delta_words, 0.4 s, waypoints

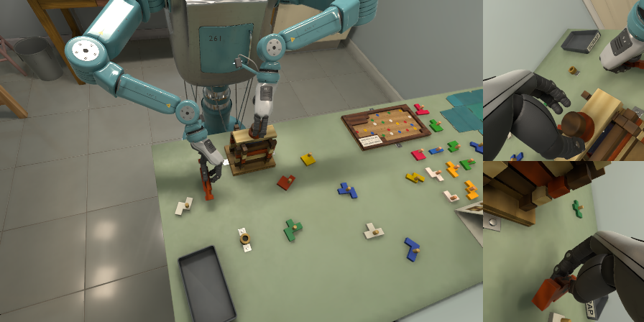R -47 704 369, -20 91 -36, 87 -1 -50, 0, tips -5 53 115, 23 43 121, 11 61 128. L 104 569 486, 0 100 0, -4 0 100, 49, tips 14 -14 124, 24 -78 126, 5 -78 125. Base. Camera 761, 8 85 52, 100 -10 0

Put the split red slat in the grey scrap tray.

R right 0t524522489i497495497m493474485 L right 33 up 37 away 32 tipaway 0 open 1t501500501i500499500m500499500 B500500500
